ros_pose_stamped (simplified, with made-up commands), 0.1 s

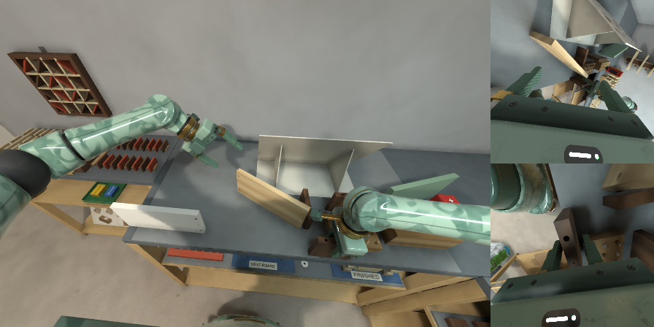R 339 -234 88, -1 1 -100, 100 -1 -1, 40. L 526 99 246, 2 -71 -70, 0 -70 71, 110. Base. Head 5 46. Camera 130 7 625, 70 6 -72, 8 -100 0
right_pose: {position: {x: 0.3389, y: -0.2344, z: 0.0877}, orientation: {x: -0.710, y: -0.704, z: 0.001, w: 0.005}}
right_gripper: {position: 0.0396}
left_pose: {position: {x: 0.5261, y: 0.0987, z: 0.2463}, orientation: {x: 0.922, y: 0.003, z: 0.010, w: 0.388}}
left_gripper: {position: 0.1100}
base: {forward: 0.0000, left: 0.0000, turn_left: 0.000}
head: {pan: 0.081, tilt: 0.798}

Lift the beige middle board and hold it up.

right_pose: {position: {x: 0.3388, y: -0.2345, z: 0.0877}, orientation: {x: -0.710, y: -0.704, z: 0.001, w: 0.005}}
left_pose: {position: {x: 0.5261, y: 0.0988, z: 0.2463}, orientation: {x: 0.922, y: 0.002, z: 0.009, w: 0.388}}
base: {forward: 0.0000, left: 0.0000, turn_left: 0.001}
